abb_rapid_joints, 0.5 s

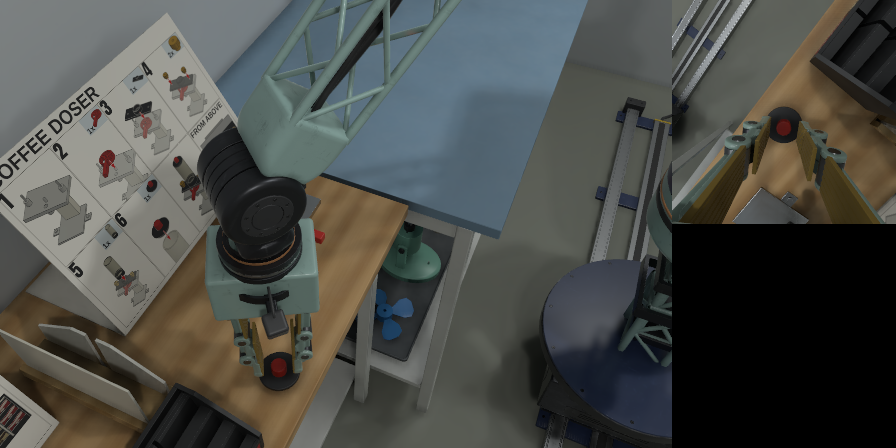R joints -49 55 85 0 40 109, 613 677 853, 0 0 -100, 87 50 0, 40. Torso joints 158. Camera 368 1021 1629, 27 -58 -77, -91 -41 0
MoveAbsJ [-49.3,54.9,85.2,-0.2,40.0,109.4], vmax, fine, tool0;
g_MoveTo 40.0;
Set_torso [158.3];

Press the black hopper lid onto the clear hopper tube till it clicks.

MoveAbsJ [-49.3,55.8,85.3,-0.2,39.0,109.4], vmax, fine, tool0;
